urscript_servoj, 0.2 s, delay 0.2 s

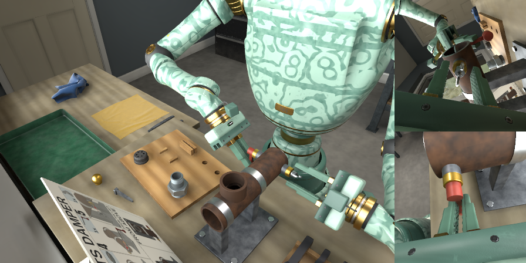R joints 57 35 -76 115 83 -54 -3, 384 32 94, 3 75 -66, 100 -4 0, 7. L joints 12 12 11 96 150 -128 19, 389 157 129, -5 -100 0, 63 -4 -78, 34. Torso joints 320. Base. Camera 847 306 609, -56 -55 -62, -67 74 -5
servoj([0.9969, 0.6076, -1.3244, 2.0138, 1.4536, -0.9510, -0.0518]) # right
rq_move(238) # right
servoj([0.2008, 0.2092, 0.1903, 1.6741, 2.6141, -2.2331, 0.3242]) # left
rq_move(175) # left
set_torso([0.320])
set_base([0.000, 0.000, 0.0000])

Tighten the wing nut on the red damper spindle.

servoj([0.9978, 0.6017, -1.3276, 2.0101, 1.4506, -0.9555, -0.0470]) # right
rq_move(254) # right
servoj([0.1939, 0.2566, 0.1448, 1.6782, 2.6022, -2.1530, 0.4779]) # left
rq_move(146) # left
set_base([0.000, 0.000, 0.0003])
